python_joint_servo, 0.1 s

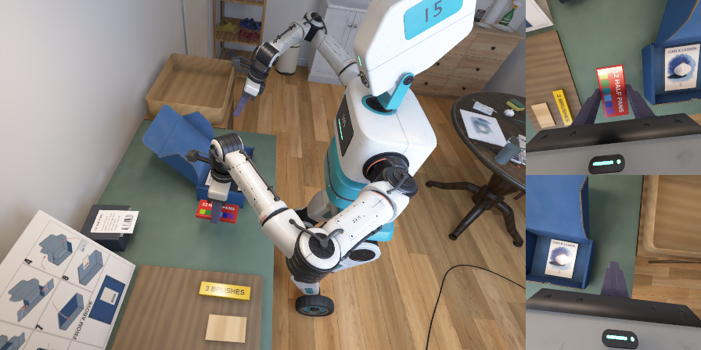R joints 119 45 -107 112 92 -78 67, 496 -186 172, 35 -1 -94, -1 -100 0, 0. L joints 97 49 -88 100 92 -93 50, 491 239 123, 9 0 -100, -3 -100 0, 59. Torso joints 344. Base. Camera 398 709 826, -3 -67 -74, -99 -8 11
right.servo_j([2.077, 0.779, -1.865, 1.958, 1.600, -1.364, 1.169])
right.gripper.move(0.000)
left.servo_j([1.694, 0.851, -1.538, 1.750, 1.600, -1.623, 0.867])
left.gripper.move(0.059)
torso.move(0.344)
base.move(0.000, 0.000, 0.000)

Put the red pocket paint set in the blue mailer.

right.servo_j([2.076, 0.780, -1.865, 1.958, 1.599, -1.363, 1.169])
left.servo_j([1.685, 0.736, -1.523, 1.775, 1.603, -1.628, 1.002])
left.gripper.move(0.051)
